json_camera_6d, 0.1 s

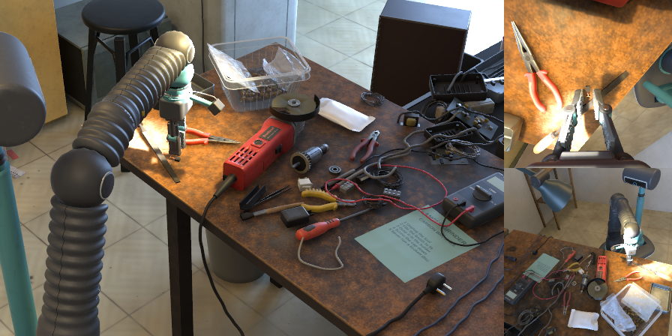R -163 -50 1834, -3 80 60, -29 56 -77, 17. Camera 1095, 2 -80 -59
{"arm": {"position": [-0.163, -0.050, 1.834], "rotation": [0.956, 0.195, -0.221, -0.294, 0.563, -0.772], "gripper": 0.017}}

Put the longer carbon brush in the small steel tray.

{"arm": {"position": [-0.163, -0.047, 1.837], "rotation": [0.956, 0.195, -0.221, -0.294, 0.563, -0.772], "gripper": 0.017}}
